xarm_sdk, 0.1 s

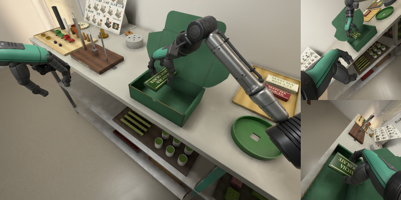R 562 -41 960, 0 0 -100, 64 77 0, 54, tips 15 11 124, 24 79 125, 6 79 125, -10 42 56, -22 42 51. L 414 251 1046, 6 -6 -100, -64 76 -9, 40, tips 15 -20 124, 23 -74 125, 6 -74 125, -10 -40 66, -21 -39 59. Base. Head 0 41. Camera 133 -1 1304, 67 0 -74, 0 -100 0
right.set_servo_cartesian([562.1, -41.0, 959.6, -179.9, -0.1, 140.1])
right.set_gripper_position(475)
right.move_thumb(15.1, 10.7, 124.4)
right.move_index(23.6, 79.2, 125.2)
right.move_middle(6.5, 79.4, 125.1)
right.move_ring(-9.8, 42.1, 56.0)
right.move_little(-21.8, 41.6, 50.7)
left.set_servo_cartesian([413.6, 251.3, 1046.0, -175.0, 0.3, -139.8])
left.set_gripper_position(352)
left.move_thumb(15.1, -19.7, 124.0)
left.move_index(23.3, -74.5, 124.9)
left.move_middle(6.4, -74.5, 125.0)
left.move_ring(-9.6, -40.4, 66.1)
left.move_little(-21.4, -39.1, 59.4)
base.move(0.0, 0.0, 0.0)
head.move(0.0, 41.4)

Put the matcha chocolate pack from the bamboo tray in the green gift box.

right.set_servo_cartesian([562.6, -40.6, 959.5, -179.9, -0.1, 140.0])
right.set_gripper_position(346)
right.move_thumb(15.8, 23.1, 123.5)
right.move_index(23.0, 72.7, 124.7)
right.move_middle(6.4, 74.4, 124.2)
right.move_ring(-9.9, 42.3, 55.8)
right.move_little(-21.5, 41.6, 50.7)
left.set_servo_cartesian([413.9, 251.9, 1045.5, -175.0, 0.3, -139.8])
left.move_thumb(15.2, -19.4, 124.1)
left.move_index(23.3, -74.8, 125.6)
left.move_middle(6.4, -74.8, 125.0)
left.move_ring(-9.6, -40.0, 65.4)
left.move_little(-21.2, -39.0, 59.4)
base.move(0.1, -0.1, 0.0)
